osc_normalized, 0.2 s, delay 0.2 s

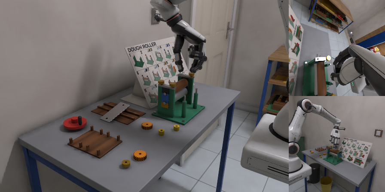R 506 -75 201, -8 20 -98, -65 -75 -10, 34, tips 22 39 177, 33 94 178, 9 94 178, -14 58 94, -30 55 85. Base. Camera 51 882 496, 54 -76 -38, -81 -58 1

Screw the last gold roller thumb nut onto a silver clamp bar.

[0.000, 0.118, 0.018, 0.097, 0.034, 0.200, 0.50, 0.000, 0.000, 0.000, 0.000, 0.000, 0.000, 0.000, 0.000, 0.000, 0.000, 0.000, 0.000, 0.000, 0.000, 0.000, 0.000, 0.000, 0.000]
